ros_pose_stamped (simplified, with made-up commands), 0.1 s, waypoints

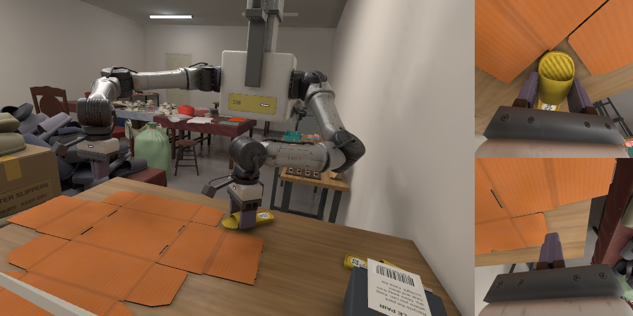R 601 -300 74, 0 0 -100, 4 -100 0, 0. L 571 115 21, 0 1 -100, -76 -65 -1, 52. Base. Camera 1108 239 351, -92 -25 -30, -29 95 8
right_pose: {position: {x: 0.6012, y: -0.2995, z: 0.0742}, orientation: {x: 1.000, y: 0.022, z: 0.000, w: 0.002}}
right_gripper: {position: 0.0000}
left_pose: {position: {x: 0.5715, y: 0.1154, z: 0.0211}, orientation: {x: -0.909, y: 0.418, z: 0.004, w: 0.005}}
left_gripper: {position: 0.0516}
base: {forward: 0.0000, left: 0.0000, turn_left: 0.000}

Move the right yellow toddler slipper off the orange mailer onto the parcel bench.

right_pose: {position: {x: 0.6021, y: -0.2999, z: 0.0747}, orientation: {x: 1.000, y: 0.022, z: 0.000, w: 0.002}}
right_gripper: {position: 0.0004}
left_pose: {position: {x: 0.5732, y: 0.1786, z: 0.0611}, orientation: {x: -0.956, y: 0.293, z: 0.002, w: 0.005}}
left_gripper: {position: 0.0458}
base: {forward: 0.0005, left: 0.0000, turn_left: 0.000}
